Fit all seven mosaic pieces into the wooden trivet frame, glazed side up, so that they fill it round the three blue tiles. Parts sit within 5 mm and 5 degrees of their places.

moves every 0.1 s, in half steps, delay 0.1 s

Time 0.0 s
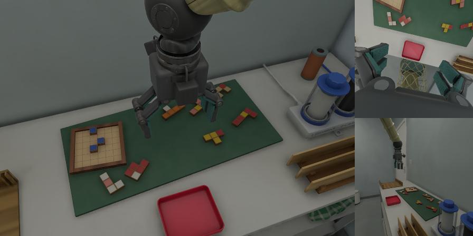C551 R506599331501600500595499530112e592471285

hold
B500500505
B500500517
B500500533
R496500498 B500500547
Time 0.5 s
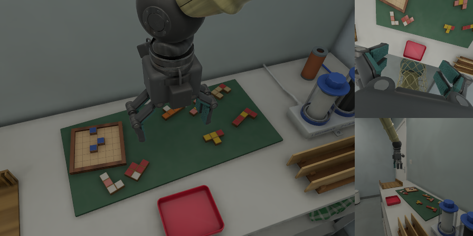C551 R499599326500600500594500535112e588471285

R494500497 B500500558
R496500498 B500500566
B500500568
B500500567
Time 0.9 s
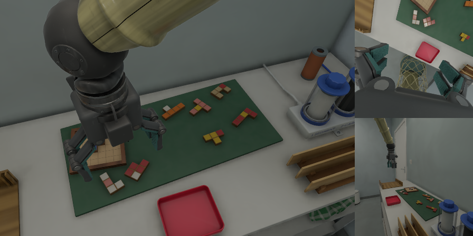C551 R475599306501600500585499552112e570471283

B500500560
B500500550
B500500537
B500500521
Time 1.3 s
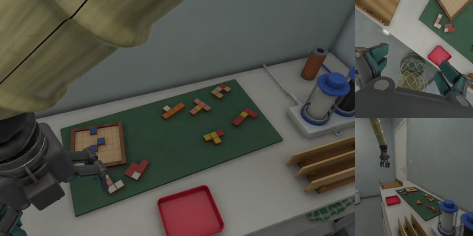C551 R459599287501600500576499565112e557471279

R504500502
R504500504
hold
R500500500
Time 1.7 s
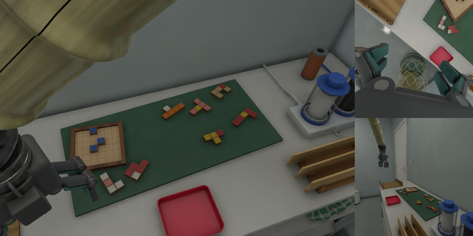C551 R459599286501600500575499566112e556471279

hold
hold
hold
R500504504
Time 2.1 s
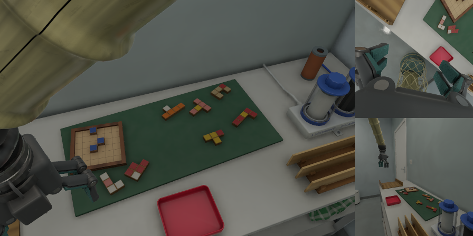C551 R459599286501600500575499566112e556471279

R499510510500500500488
R498522524500502500500
R498538540500502500460
R497558560500502500500
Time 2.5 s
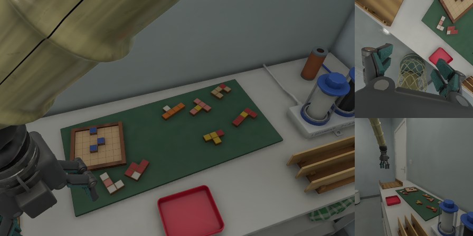C551 R459603290501600500576499565094e555472280

R493572576500504500460
R494580586500506502500
R496584590502504502471
R496584590502504500500e467556559
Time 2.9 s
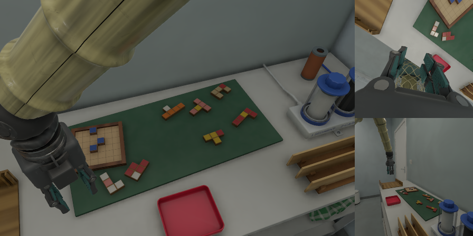C551 R458622309501600500578500563033e546484294

R494584590502506500500
R494586592502506502500
R494586588
R495584578502504502500
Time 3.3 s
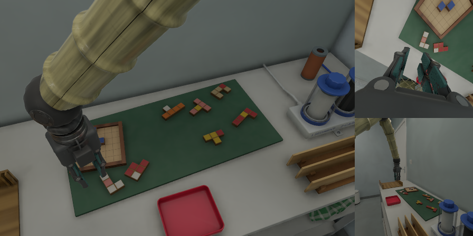C551 R457641329501600500580500560031e539498307

R496584568
R498582548502502500500
R497576530e477556530
R499562514e482544521
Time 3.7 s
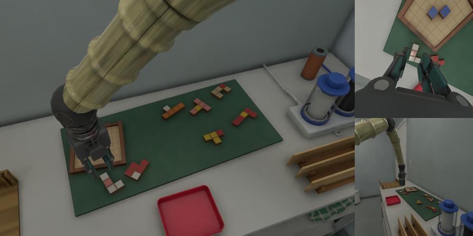C551 R456659340501600500581499558031e534512316

R500546504e485530509
R500526500e490516501
R500512498e494506499
Re498502500
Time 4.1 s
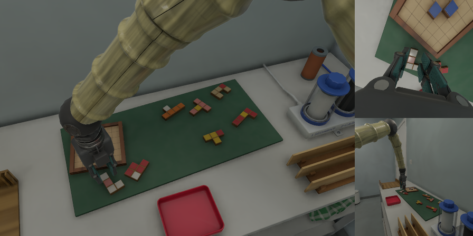C551 R456666341500600500581500558031e531517317

hold
hold
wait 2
R498504498
R498510498
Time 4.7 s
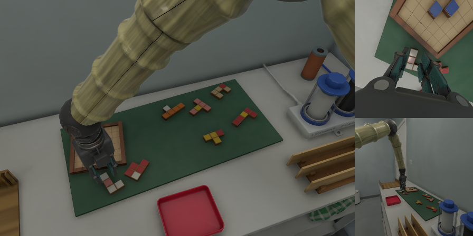C551 R456666341500600501581500558032e531517317

R498520498
R500526498
R500528498
R500522500
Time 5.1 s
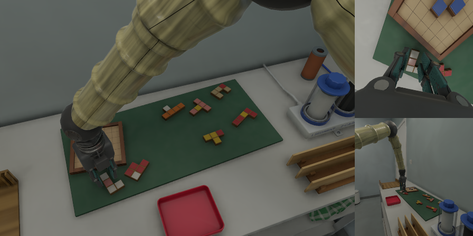C551 R456671340500600500581500558031e529520318

R500514500
hold
hold
R500498500498500500486
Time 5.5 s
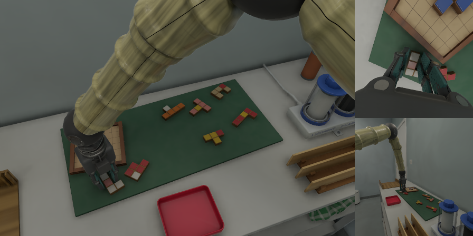C551 R456673340500600500581500558032e528522318

R500500500
hold
hold
hold
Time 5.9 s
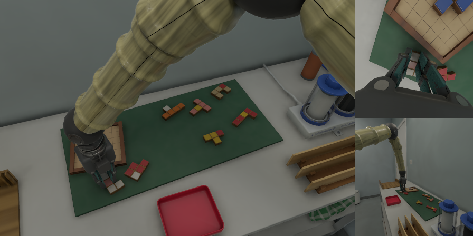C551 R456673340500600500581500558021e529522319

R500502500502500500496
hold
hold
R500490500
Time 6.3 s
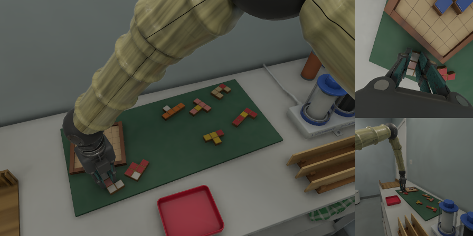C551 R456673340500600500581500558021e528522318

R500478500
R500464500500498500500
R498458502498494500500
R491464507500482500500
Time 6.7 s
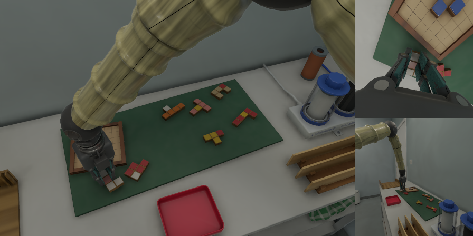C551 R455666341500600500580500560021e531517318

R487476511500470500500
R480488516500456500500
R476496522500446500500
R474500526500438500500
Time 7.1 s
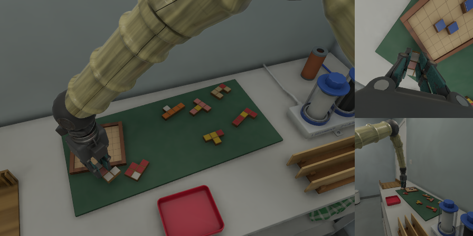C551 R451663344500600500557500582021e534520323

R471500528500436500500
R472500526500434500500
R474500526500436500500e511542537
R476500522502442502500e511538533
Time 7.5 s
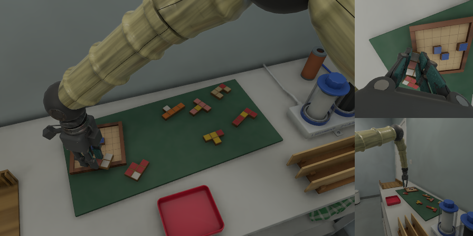C551 R445663350501600499511500599021e536529332

R478504520502450502500
R485510513500464500500
R491518507500478500500
R496516504
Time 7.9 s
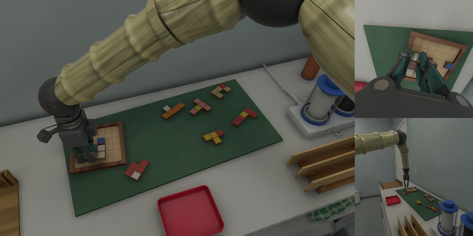C551 R442665353501600500483500599021e537535335

R498510502500498500500
hold
hold
hold
hold
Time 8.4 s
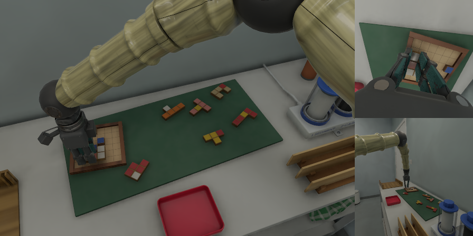C551 R441667353501600500481500598021e536537336

hold
R498502498
R496504500500498502500
R496506500
R498506500
R500508498
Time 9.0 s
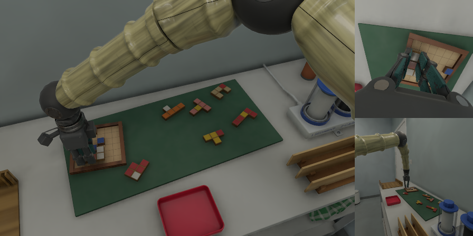C551 R441668353500600500480500598021e536538336

R500510500
R500510500
R500508500
R500506498
